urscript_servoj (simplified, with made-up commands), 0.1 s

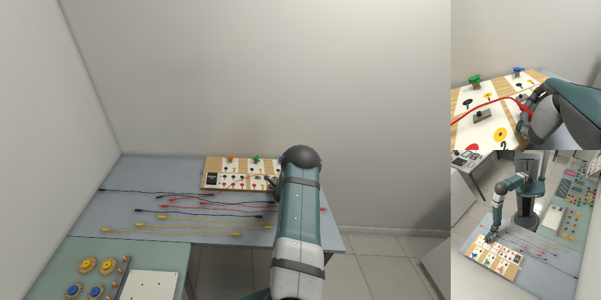R joints 36 66 94 -35 54, 618 -364 32, 65 13 -75, 23 -97 3, 1, tips 18 34 106, 19 56 107, 6 45 63. Torso joints 710. Base. Camera 19 141 873, 72 -29 -63, -37 -93 0
servoj([0.6320, 1.1531, 1.6444, -0.6060, 0.9417])
rq_move(252)
set_thumb([0.018, 0.034, 0.106])
set_index([0.019, 0.056, 0.107])
set_middle([0.006, 0.045, 0.063])
set_torso([0.710])
set_base([0.000, 0.000, 0.0000])

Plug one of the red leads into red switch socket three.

servoj([0.6322, 1.1666, 1.6394, -0.6229, 0.9499])
rq_move(255)
set_thumb([0.018, 0.039, 0.104])
set_index([0.020, 0.050, 0.104])
set_base([0.000, 0.000, 0.0002])
